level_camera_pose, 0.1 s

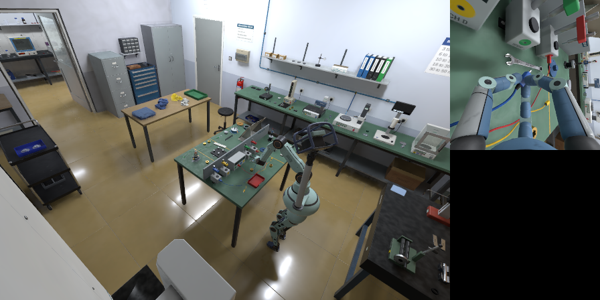R 428 1467 1772, -5 55 83, 83 -44 34, 8, tips 0 -14 145, 7 4 142, -11 8 145. Base. Camera 1551, 3 61 79, 100 -5 0
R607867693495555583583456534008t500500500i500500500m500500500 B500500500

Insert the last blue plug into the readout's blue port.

R602865690482555581577457547000t500505498m504494497
